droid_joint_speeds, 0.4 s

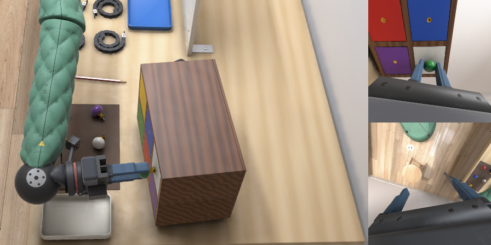R joints 107 27 -85 122 -71 93 -84, 541 48 400, 0 0 -100, 0 100 0, 110. L joints 80 40 -101 79 -1 -103 6, 987 468 165, 45 89 0, 21 -11 97, 29. Torso joints 677. Camera 1497 41 1222, -42 43 -80, 61 79 10

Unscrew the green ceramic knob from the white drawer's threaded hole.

[0.00, 0.00, 0.00, 0.00, 0.00, 0.00, 0.00, 0.00, -0.33, 0.02, 0.54, 0.01, -0.38, 0.04, 1.92, 0.77, 0.003]
